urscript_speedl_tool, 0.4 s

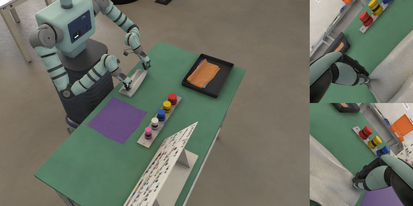R -165 1049 1018, 1 100 0, 87 -1 -49, 0, tips 12 34 105, 19 38 104, 3 42 107. L -63 1050 1200, 1 100 0, -87 1 49, 0, tips 13 -36 105, 18 -47 106, 3 -42 105. Base. Camera 1103, 0 76 65, 100 0 0

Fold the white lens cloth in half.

speedl(in_tool([0.002, 0.003, -0.050, -0.04, 0.00, -0.01]), a=5) # right
rq_move(255) # right
set_thumb([0.000, 0.000, 0.000]) # right
set_index([0.000, 0.000, 0.000]) # right
set_middle([0.000, 0.000, 0.000]) # right
speedl(in_tool([0.001, -0.002, -0.049, 0.04, 0.01, 0.00]), a=5) # left
rq_move(255) # left
set_thumb([0.000, 0.000, 0.000]) # left
set_index([0.000, 0.000, 0.000]) # left
set_middle([0.000, 0.000, 0.000]) # left
set_base([0.000, 0.000, 0.000])
